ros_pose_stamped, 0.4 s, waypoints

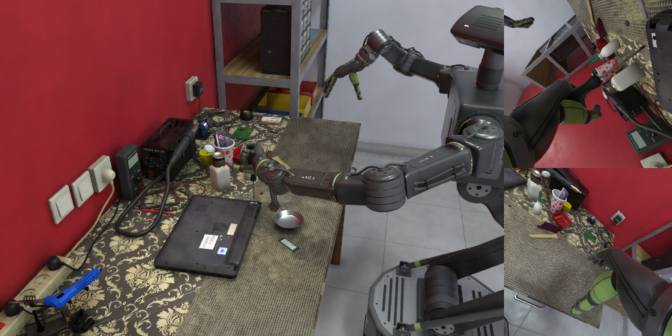R 439 -225 218, 0 0 -100, 100 0 0, 96, tips 15 -12 123, 21 106 124, 4 106 125, -13 107 122, -28 104 102. L 712 220 167, 99 -14 -7, 14 99 4, 0, tips 34 -44 120, 21 -41 65, 5 -40 65, -10 -37 61, -23 -37 56. Camera 285 1382 880, 26 -82 -52, -96 -29 -2
right_pose: {position: {x: 0.4392, y: -0.2254, z: 0.2184}, orientation: {x: -0.707, y: -0.707, z: 0.002, w: 0.000}}
right_gripper: {position: 0.0960}
right_thumb: {thumb_x: 0.0150, thumb_y: -0.0120, thumb_z: 0.1231}
right_index: {index_x: 0.0211, index_y: 0.1057, index_z: 0.1242}
right_middle: {middle_x: 0.0040, middle_y: 0.1063, middle_z: 0.1253}
right_ring: {ring_x: -0.0125, ring_y: 0.1067, ring_z: 0.1216}
right_little: {little_x: -0.0281, little_y: 0.1044, little_z: 0.1022}
left_pose: {position: {x: 0.7117, y: 0.2197, z: 0.1672}, orientation: {x: 0.065, y: 0.729, z: -0.032, w: 0.681}}
left_gripper: {position: 0.0000}
left_thumb: {thumb_x: 0.0344, thumb_y: -0.0439, thumb_z: 0.1197}
left_index: {index_x: 0.0207, index_y: -0.0414, index_z: 0.0648}
left_middle: {middle_x: 0.0052, middle_y: -0.0401, middle_z: 0.0646}
left_ring: {ring_x: -0.0100, ring_y: -0.0367, ring_z: 0.0606}
left_little: {little_x: -0.0227, little_y: -0.0370, little_z: 0.0557}

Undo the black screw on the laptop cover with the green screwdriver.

right_pose: {position: {x: 0.4395, y: -0.2258, z: 0.2188}, orientation: {x: -0.707, y: -0.707, z: 0.001, w: 0.000}}
left_pose: {position: {x: 0.7047, y: 0.1946, z: 0.1664}, orientation: {x: 0.201, y: 0.708, z: -0.157, w: 0.658}}
left_thumb: {thumb_x: 0.0344, thumb_y: -0.0445, thumb_z: 0.1195}
left_index: {index_x: 0.0196, index_y: -0.0436, index_z: 0.0603}
left_middle: {middle_x: 0.0063, middle_y: -0.0413, middle_z: 0.0624}
left_ring: {ring_x: -0.0099, ring_y: -0.0396, ring_z: 0.0553}
left_little: {little_x: -0.0225, little_y: -0.0391, little_z: 0.0514}
